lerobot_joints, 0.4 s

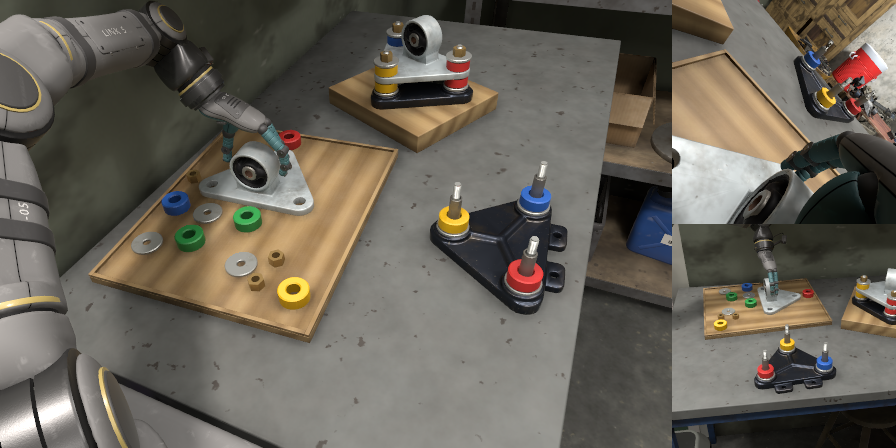R joints -53 58 -44 63 1 81 107, 535 152 67, 0 0 -100, 7 -100 0, 81, tips 13 -9 103, 20 87 105, 5 87 105. Torso joints 530. Base. Camera 12 -246 516, 66 34 -67, 41 -91 -6
{"j1.pos": -52.5, "j2.pos": 57.9, "j3.pos": -44.3, "j4.pos": 62.5, "j5.pos": 1.0, "j6.pos": 81.2, "j7.pos": 106.8, "grip.pos": 100, "thumb_x.pos": 12.7, "thumb_y.pos": -8.7, "thumb_z.pos": 103.5, "index_x.pos": 20.2, "index_y.pos": 87.4, "index_z.pos": 104.6, "middle_x.pos": 5.3, "middle_y.pos": 87.5, "middle_z.pos": 105.1, "t1.pos": 530.3, "forward.pos": 0.0, "left.pos": 0.0, "turn_left.pos": 0.0}

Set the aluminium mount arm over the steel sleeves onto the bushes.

{"j1.pos": -52.5, "j2.pos": 57.8, "j3.pos": -44.3, "j4.pos": 62.5, "j5.pos": 1.0, "j6.pos": 81.3, "j7.pos": 106.8, "grip.pos": 58, "thumb_x.pos": 17.1, "thumb_y.pos": 32.7, "thumb_z.pos": 103.7, "index_x.pos": 18.8, "index_y.pos": 59.8, "index_z.pos": 106.6, "middle_x.pos": 2.9, "middle_y.pos": 62.6, "middle_z.pos": 105.3, "t1.pos": 530.3, "forward.pos": -0.1, "left.pos": -0.1, "turn_left.pos": 0.0}
